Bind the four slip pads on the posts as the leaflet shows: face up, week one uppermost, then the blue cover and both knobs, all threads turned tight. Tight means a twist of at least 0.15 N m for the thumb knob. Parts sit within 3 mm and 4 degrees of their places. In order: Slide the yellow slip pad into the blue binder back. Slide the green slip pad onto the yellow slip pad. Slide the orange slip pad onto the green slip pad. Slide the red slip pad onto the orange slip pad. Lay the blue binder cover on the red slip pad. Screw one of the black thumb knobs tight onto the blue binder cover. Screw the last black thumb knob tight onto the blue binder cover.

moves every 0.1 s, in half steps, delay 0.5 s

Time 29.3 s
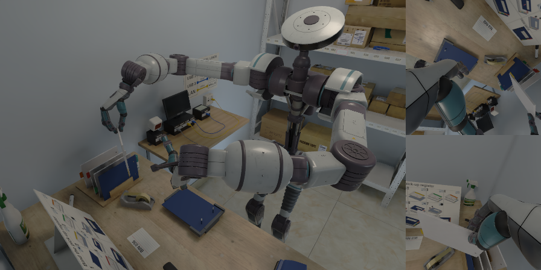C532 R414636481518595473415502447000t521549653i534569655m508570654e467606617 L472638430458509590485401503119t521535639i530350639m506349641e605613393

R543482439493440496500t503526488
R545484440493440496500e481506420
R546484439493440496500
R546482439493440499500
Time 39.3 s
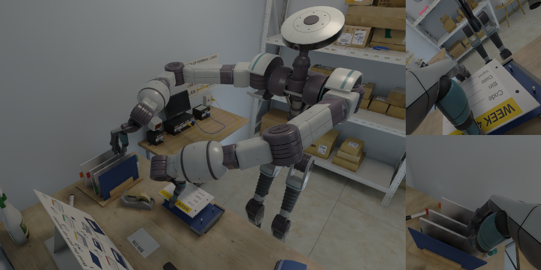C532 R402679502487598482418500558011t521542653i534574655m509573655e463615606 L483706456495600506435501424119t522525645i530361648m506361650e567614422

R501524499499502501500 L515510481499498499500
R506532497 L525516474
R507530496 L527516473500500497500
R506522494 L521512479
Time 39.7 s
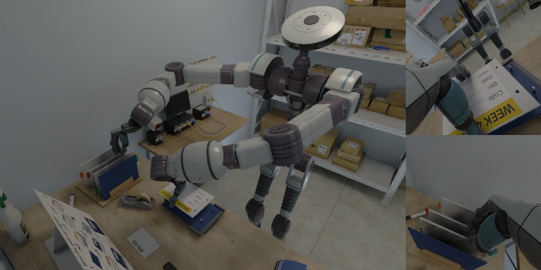C532 R402679502487598482418500558011t521542653i534574655m509573655e463615606 L483706456495600506435501424119t522525645i530361648m506362650e567614422

R506516494 L511510491
R504514499 L506510503
R503514500 L504512507
R500512500t500504500i500496500m500496500 L504510504
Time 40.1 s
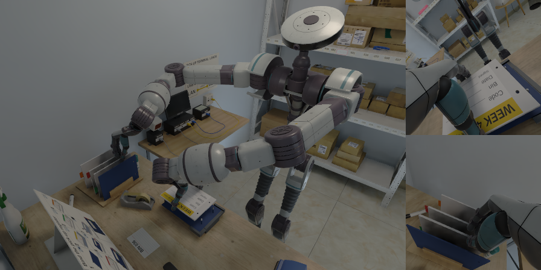C532 R402684501487597482419500559011t521542653i534574655m509573655e463617605 L487708452496600505435501424119t522525645i530361649m506362650e570615419

Rt500506500i500494500m500499500 L501508501
Ri500494500m500501500 L499506499
R500504500t500505500i500499500m500501500 L499506499
Rt500505498i499495498m500497499
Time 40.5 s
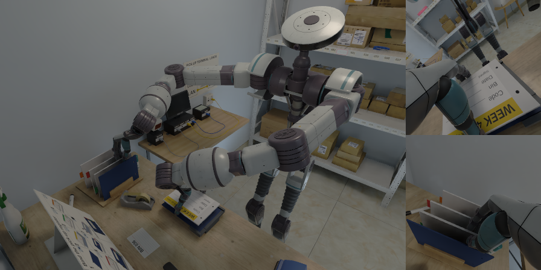C532 R403688501486597482419500559011t522543653i534574655m509573655e463619605 L489711451496600506435502424119t522525645i530361649m506362650e571616418

Rt501515494i498489496m499492497 L500500500
Rt503525489i497484494m499487494
Rt503528487i497483493m499486493 Lt500490503i499515505m500507502
hold
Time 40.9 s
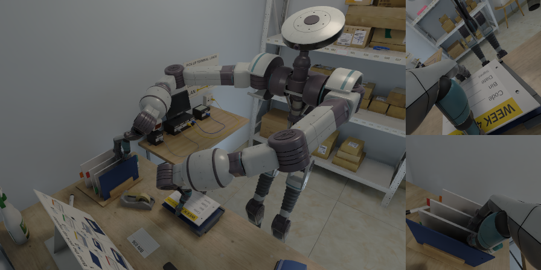C532 R403689501486597482419499559004t522547654i534571656m509571654e463619604 L489713451496600506435502424119t522525645i530361649m506362650e571617418

R499490501t503527488 L500506500
R493468504e500482508 L500516500
R490436504e500472511 L500524500
R494410503e502470513 L500524500
R500396503e501472510 L501518501t499494503i500508503m500503501
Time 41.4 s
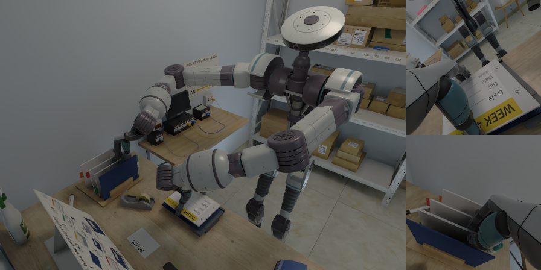C532 R403689501486597482419499559000t522549653i535569655m510570654e463619605 L490713451496600506435502424119t522525645i530361649m506362650e571617418

R500392503e500470506 Lt499500500i500501500m500500501
R500392500e499470501 Lt500500499i500499500m500499500
R499392499e499470499 L500502500t500500499i500499499m500499499
R504394493499492499500e500470500 L500486500t500499500i500501500m500501499
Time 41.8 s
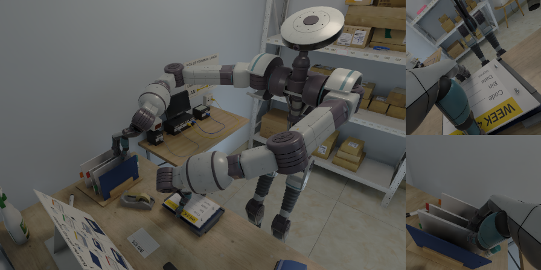C532 R402680501486597482419500559000t522549653i535569655m510570654e463615606 L489717451497600506435502424119t522525645i530361649m506362651e570620419

R511400486499480499500e503472506 L500462500t503500501m500501500
R520420474497466500500e504480513 L500432497500504506500t500503498i500496497m500497497
R527452464494452500500e509490525 L499410493502510513500t501507496i500492494m500491493
R532480459493444499500e510498532 L497412489506520523500t497509494i500490492m500489491
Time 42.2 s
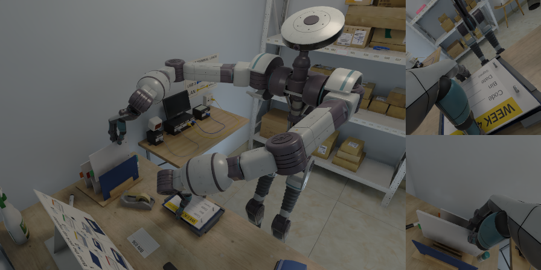C532 R402654502486597481419500559000t522549653i535569655m510570654e463608607 L490719451497600506435502424119t522526644i530360648m506360650e570621419

R532488456493442499500 L491422483506530534500t499506496
R532490456493442499500 L493438479507536541500t499502498
R532488453490440499500 L490438479509538542500
R532486453490440499500 L488440477509538542500
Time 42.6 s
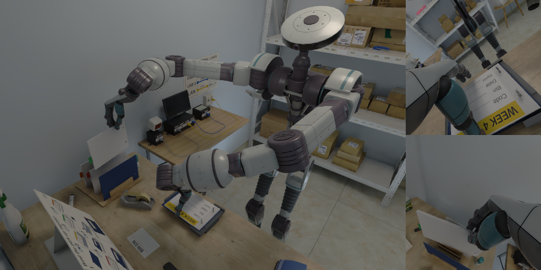C532 R405638498491597478410501543000t522549653i535569655m510570654e464604609 L489708451494600505433500426119t523528644i530358646m506359648e573612415

R531490454490442499500 L488444477509536542500e552480464
R531490454491442497500 L490444476509536542500
R531488454491440497500t504528488 L487442476509536542500
R531490452491440497500 L487448476509538542500
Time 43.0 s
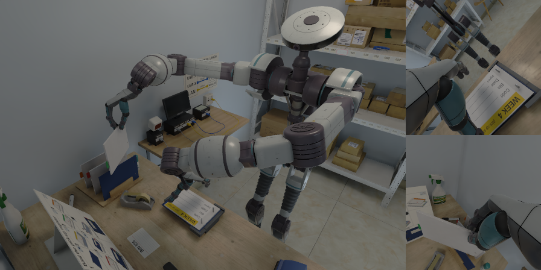C532 R413635488502596473400503501000t522549653i535569655m510570654e465604614 L487692448470595514420483442119t522536639i530350639m506349641e583603406

R531490452490442499500e493500479 L487446476509538542500
R531490452491442497500 L486444475509536542500
R532488450491442497500 L484442476509536542500
R534492452493442496500 L484446476509536542500
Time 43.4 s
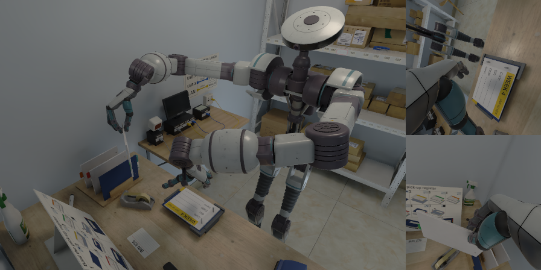C532 R420632478515595473409503459000t522549653i535569655m510570654e465605614 L483679443448580530416460464119t522535639i530350639m506349640e595600399

R532490450493440496500 L483448478507536544500
R531488449491440497500 L481446476509536545500
R534490449493442496500e484510420 L481446476510536544500
R534490449494442497500e485506410 L480446475509536542500
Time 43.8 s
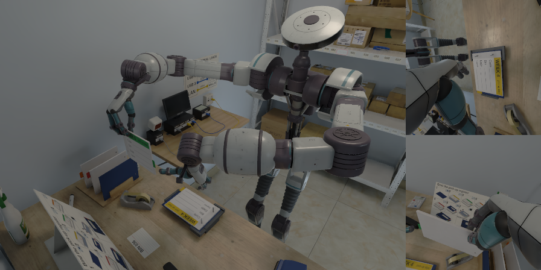C532 R428629469526594478435500424000t522549653i535569655m510570654e463605607 L480666439438560550425436484119t522535639i530350639m506349640e604603394

R534488449494442497500e488506401 L480444478507536544500
R535488450494442497500e492506394 L476446487509536542500
R534490452494442497500e498504388 L470456507509532540500
R529490456494448497500e503498394 L468470527506522528500
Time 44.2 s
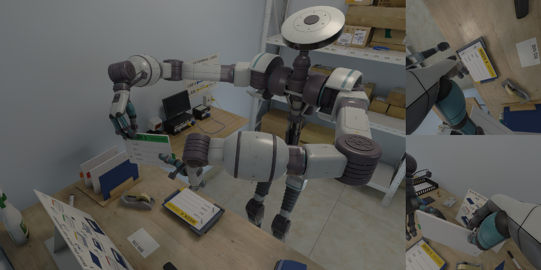C532 R436627458536593488478496402000t522549653i535569655m510570654e460608592 L476652435440534573450414499119t522535639i530350639m506349640e608609392

R524492464497460497500 L472486543503510514500
R517494480499474499500 L482500538
R510500493 L493504524
L500500506
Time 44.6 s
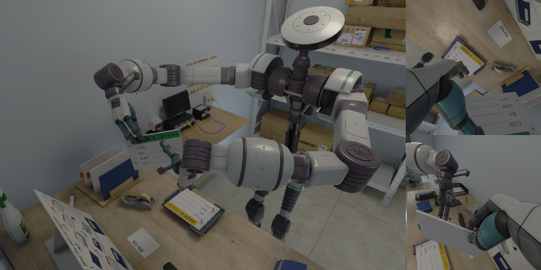C532 R444624448539592500521491403000t522549653i535569655m510570654e458609570 L471640433455513588479402504119t522535639i530350639m506349640e605615393

R500498500501500499500
hold
hold
hold
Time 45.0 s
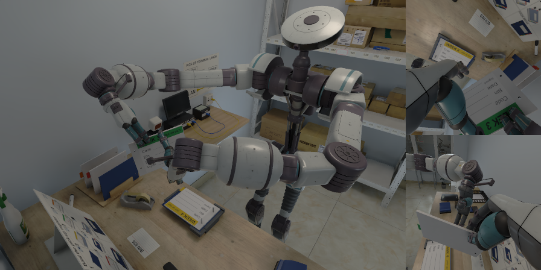C532 R447623443539592507541489409000t522549653i535569655m510570654e459609558 L467639439458510590485401504119t522535639i530350639m506349640e600616396

hold
R500496503
hold
hold
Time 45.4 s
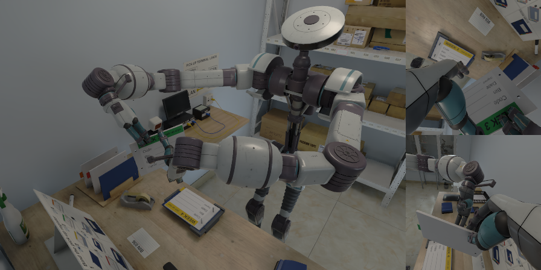C532 R448623443539592507541489409000t522549653i535569655m510570654e460609557 L467639440458510590485401504119t522535639i530350639m506349640e601616396

hold
L493502516501498499500
L488504533503498497500
L485504541503498497500
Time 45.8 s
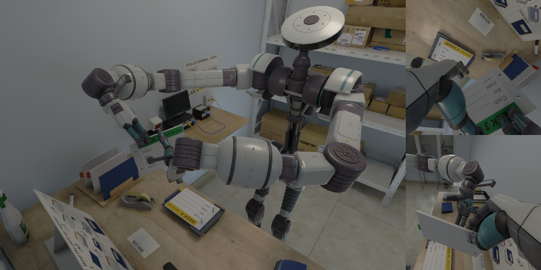C532 R447623443539592507541490409000t522549653i535569655m510570654e460608557 L467638440458510590485401504119t522535639i530350639m506349640e601616396

Rt505528488 L485504538501498496500e486494506
L489504531e489492506
L490502521
L496500510500498500500
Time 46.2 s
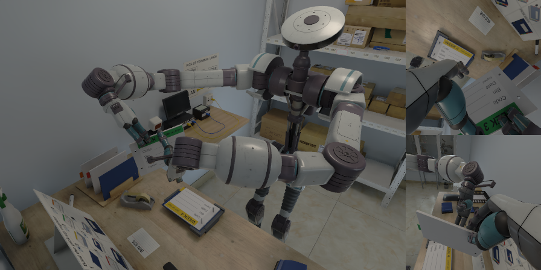C532 R448623443539592507541490409000t522549653i535569655m510570654e460609557 L466639443457509590484401502119t522535639i530350639m506349640e599616397

hold
hold
Li500501501m500502501
Lt500496502i500505504m500505504
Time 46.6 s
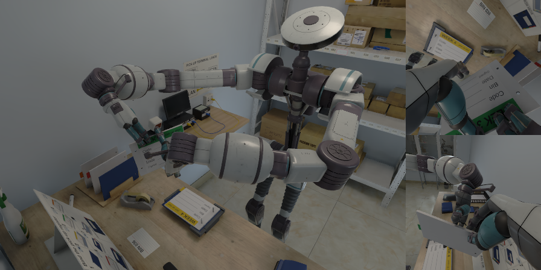C532 R447623443539592507541489409000t522549653i535569655m510570654e459609557 L462639450456509590482402502119t522535639i530350639m506349640e596616398

Lt500492505i500508507m500508507
Lt500490507i500510508m500510508
Lt500496504i500511507m500511507
Lt500508495i500502501m500506504
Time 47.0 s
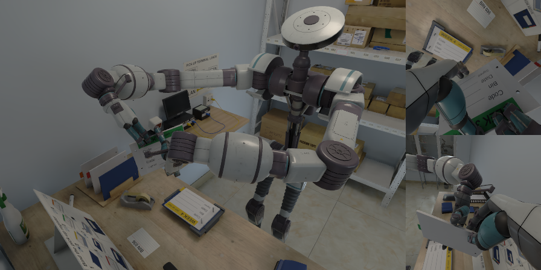C532 R448623443539592507541490409000t522549653i535569655m510570654e459609557 L463640450456509589482402501119t522535639i530350639m506349641e597616398

Lt499502498i500505502m500501499
Lt499493502i500506502
Lt500488505i500511503m500503499
Li500510503
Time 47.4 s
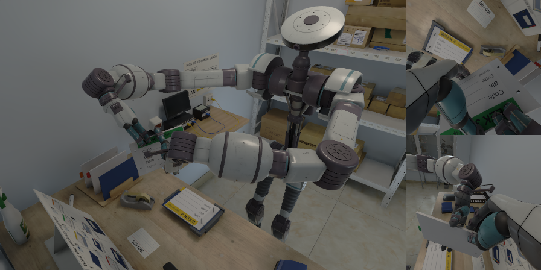C532 R447623443539592507541490409000t522549653i535569655m510570654e459609557 L463640450456509589482402501119t522530644i530359648m506360650e597616398

Lt500489504i500514505m500508503
Li500515506
Lt500492503
Rt504521491i496488495m498490495
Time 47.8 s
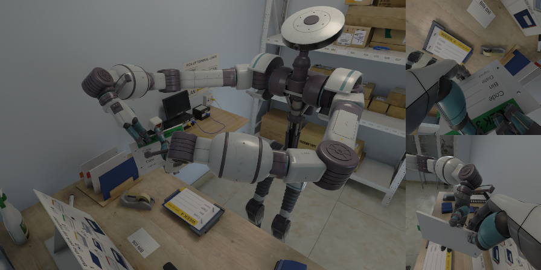C532 R447623443539592507541490409000t522549653i535569655m510570654e459608557 L463640450456509589482402501119t521528644i530361648m506361649e597616398

Rt501507498i499496499m499497499
Rt500499500i501500500m501500500
Ri501501500m501501500
hold
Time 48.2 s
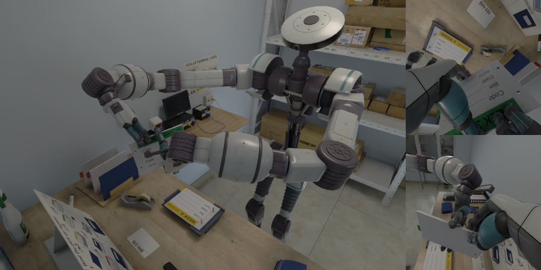C532 R447623443539592507541490409000t522549653i534569655m510570654e459608557 L463640450456509589482402501119t522526645i530361649m506362650e597616398

Rt500500499i500501500m500501500
Rt500498500i500503500m500503500
Rt500493500i500507499m500508500
Rt500491500i499507499m499507500
Rt500494500i498504500m499503500 Lt498493502
hold
Rm499499500
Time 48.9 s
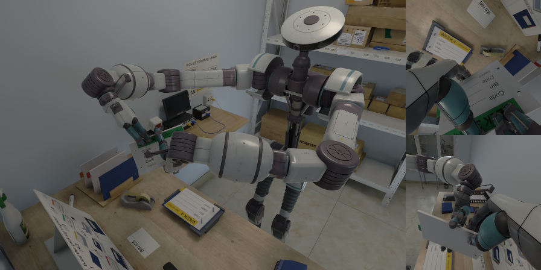C532 R447623443540592507541490409005t522546653i536571655m511572654e460609557 L463640450456509589482402501119t522526645i530361649m506362650e597616398

hold
hold
R500496500
R497474500
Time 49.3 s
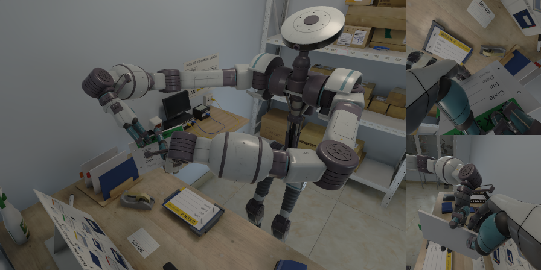C532 R447623443540592507541490409020t522538653i534578655m509578654e459609557 L463640450456509589482402501119t522526645i530361649m506362650e597616398

R490454504500504500500 L501500501
R475456520501518501500 L507510501499492490500
R459476539503536500500e494486569 L513524504496480476500
R451506556503548500500 L520536508491470466500t497494502i499516506
R451530564503554500500 L523542514490466459500
R450544565501558499500 L523546514490464456500
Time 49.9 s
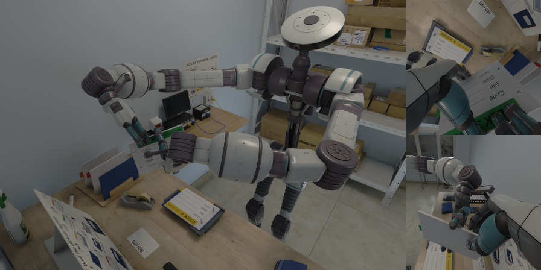C532 R446618443540592507540490409020t522538653i534578655m509578654e460606556 L463640450456509589482402501119t522526645i530361649m506362650e597616398

R451546564501558499500i500498500m500499501 L523548511488462455500
R452544560503558500500t499504501i500496500m500496501e517504614 L523548508488462455500
R455544560503558500500e521498607 L523546508491462455500
R454544561503558500500t500501500i500499500m500499500e525500600 L521546510491464455500
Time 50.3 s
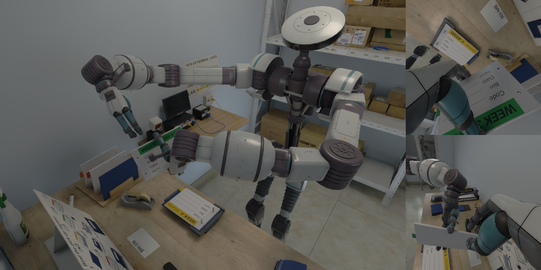C532 R437618452540592497509493401020t522538653i534578655m509578654e458606575 L466648450443524578460408499119t521526645i530361649m506362650e599610396

R452546563503558500500t500502500i500499500m500499500e526500590 L520546511488464455500
R452544563503558500500 L517546511488462455500t499494502i499517505
R454546561503558500500t500501500 L517548511490462453500
R454548558503558500500 L518550510490464453500
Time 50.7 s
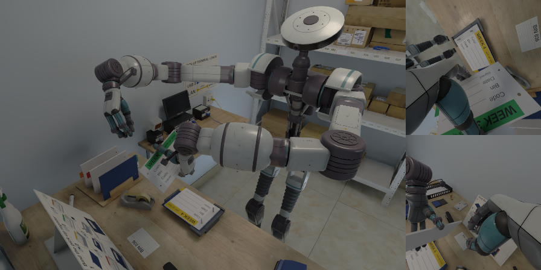C532 R426627465536591482467495406014t521540654i534575655m509574655e461608598 L470659452435549558434426489119t521526645i530361649m506362650e597602397

R454546558504558501500 L514546508488464455500i499515504
R455544560504558501500 L514548508488462455500
R457544558504558501500 L514550511490462456500
R454544558504558501500 L514550508490462456500
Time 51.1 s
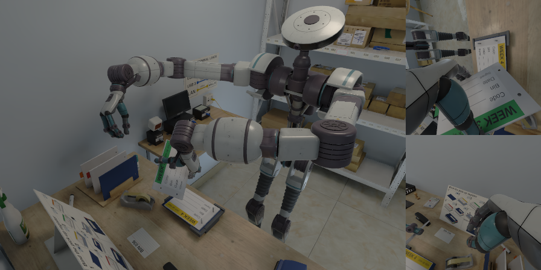C532 R417635476529592472435497424012t521542654i534574655m509574655e466608615 L474669453440570539420446474119t521527645i530362650m506363650e589597403

R452546557506558500500 L513550507490462456500
R454546556506558500500 L511554508490462456500
R455546554506558500500 L510558507491464458500
R455546557506558500500e494502489 L509566506493472465500e464562537
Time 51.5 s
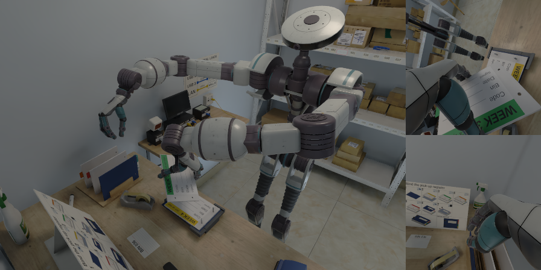C532 R406645488515592464409499458011t521542654i534574655m509573655e470608624 L479680454460590519416472454119t521527645i530362649m506363650e578597411

R454544556506558500500 L506572503493480476500e478582526
R457544553506558500500 L504570501496490487500e492582514
R458544548506554500500 L501554499e500562508
R464554543506546500500 L501532499e504534504
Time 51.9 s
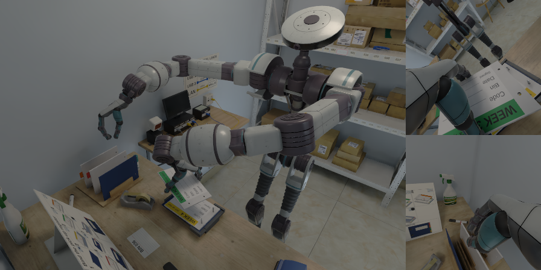C532 R396654500501593463400500499011t521542654i534574655m509573655e471610626 L482692456487599505427494432119t521527645i530362649m506363650e568604420

R473564533506534500500
R486564520504520501500 Lt499494501i499516505
R496556507 L500500503
R500532500
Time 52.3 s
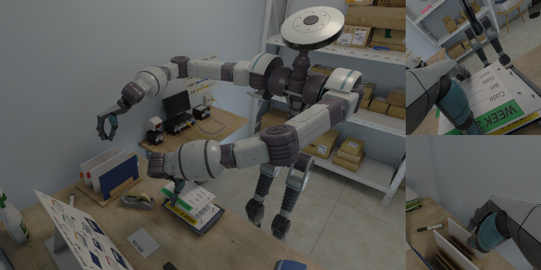C532 R385664512487594468408501540011t521542654i534574655m509573655e469611622 L484707456503600501436503423119t521527645i530362649m506363650e565620425

hold
hold
hold
R503520500 L507502490500500497500e506514494
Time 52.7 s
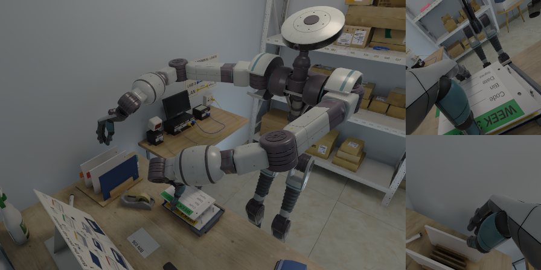C532 R380677518481594473419500558011t521542654i534574655m509573655e467615618 L484709456503600501436503423119t522526645i530362649m506363650e565622425

R504538501 L514504480499500496500e513524490
R503542500 L518508473499500493500t497496501m501507501e513522490
R500530500 L515504476
R501528501 L511506489500500497500
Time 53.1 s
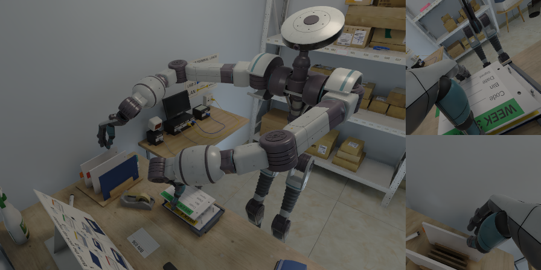C532 R380679517480594473419500558011t521542654i534574655m509573655e467615618 L484709456503600501436502423119t522525645i530362649m506362650e565622425

R501524501t500503500i500498500m500497500 L508508500
R500512500t500506500i500495500m500494500 L507510504
R500506500i500494500m500494500 L507512504
Rt500506500i500494500m500494500 L503510503
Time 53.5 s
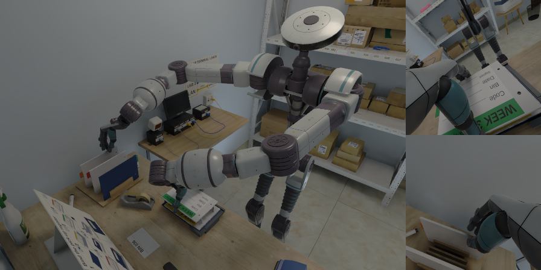C532 R380686517480594473419500558011t521542654i534574655m509573655e467617617 L487710452506600501436504423119t522526645i530362649m506363650e568625423

Rt500502499i500499500m500498499 L497506500
Rt501514495i499495497m499494496 L497504500
Rt503525490i497490495m499489493 L500504500
Rt504531487i497486494m498485492
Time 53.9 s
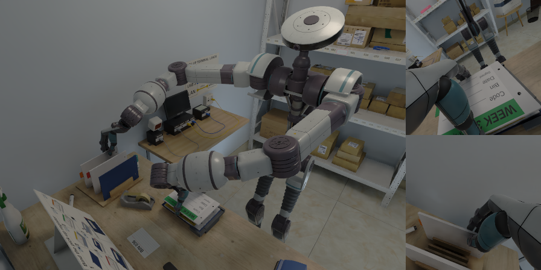C532 R380690518481594473419500558005t521545654i534571655m509570655e467618617 L489712452507600501436505423119t522526645i530362649m506363650e569627422

L501500499
Li500518506m501507502
hold
R500494500 L500500500
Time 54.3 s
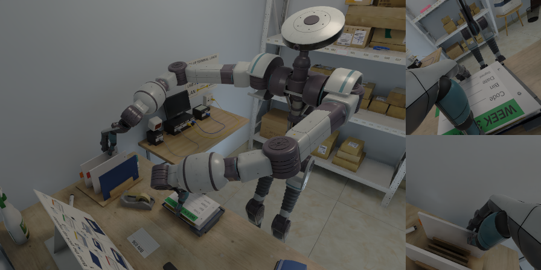C532 R380690518481594473419500558001t521547653i534568654m509568655e467618617 L489714452507600501436505423119t522526645i530362649m506363650e568627423

R500474500 L500508500
R500448500 L500518500
R501418499 L500522500
R501398501e500470508 L500518500t502497502i499513504m500506501e500520508
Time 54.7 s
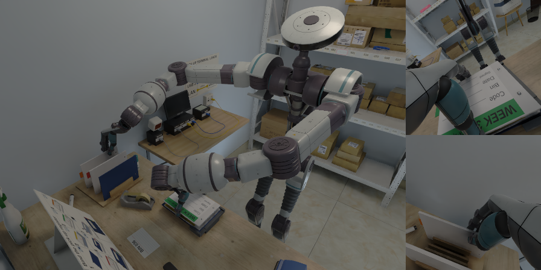C532 R380690518480594473419500558000t521548653i534568654m507568655e467618617 L489714452507600501436505423119t522526645i530362649m507362651e568627423

R500388500e501466507 L501510501t498499501i500504502m500502501e500516506
R501388499e500472503 Lt499500500i500499500m500499500e500508503
R507392490500492500500e500476503 Li500499499m500499499
R514398483499482499500 L500496500t500497500i500502500m500501500
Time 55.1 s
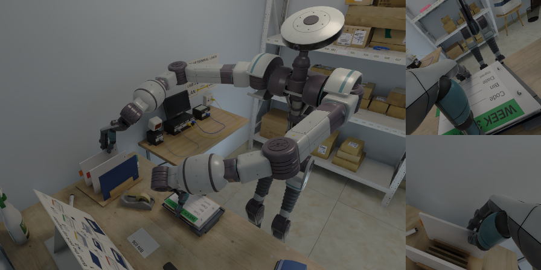C532 R380683518480594474419499558000t521548653i534568654m507568655e467616618 L489717452507600501436505423119t522526645i531362649m507362651e568629424

R528424466496466499500 L500472500t500499500i500502500
R542452452494450500500 L500444500500502500500t499501499i500499500m500500499
R549470447493442499500 L499416496501510510500t499506497i500495497m500496496
R549478444493440499500 L497406492506518520500t502510494i500490492m500491492
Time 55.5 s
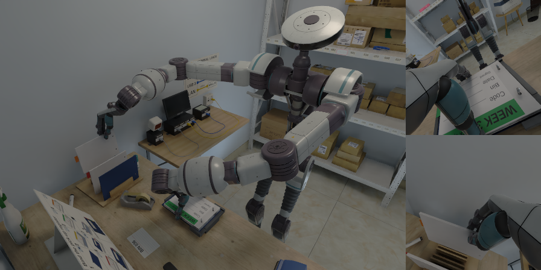C532 R381659517480594473418499558000t521548653i534568654m507568654e468610619 L490719452507600501436505423119t522528645i531360649m507361651e568631424

R549482442491438497500 L496414484509528531500t500509493i499490491m499488491
R550486440491438497500 L493432479510534538500t500504496i499494494m499492494
R548484440490440499500e501494504 L493440476512538542500t499499500m499497498
R548482440490440499500 L490440476512538542500t499499502
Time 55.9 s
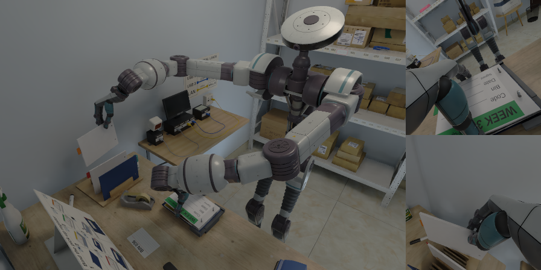C532 R388645509489594467405501532000t521548653i534568654m507568654e469608623 L489711452506600500435504424119t521528644i531359648m507361649e570625421

R548480440491440497500 L490442476512538542500
R549482439491440497500t503529488i497485494m500486493 L488442477510538544500t500499501
R548482437491440497500 L488444477512538545500
R548482437491440497500 L490444476513538544500
